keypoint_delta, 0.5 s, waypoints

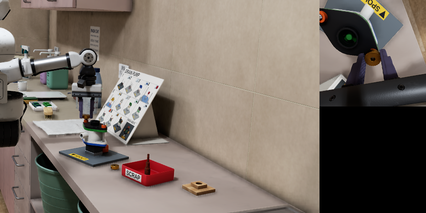R -262 368 1770, 0 100 0, -99 0 -13, 27. Base. Camera 1434, 1 18 98, 100 -6 0

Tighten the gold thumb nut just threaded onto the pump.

R498500499466500480537500525 B500500500
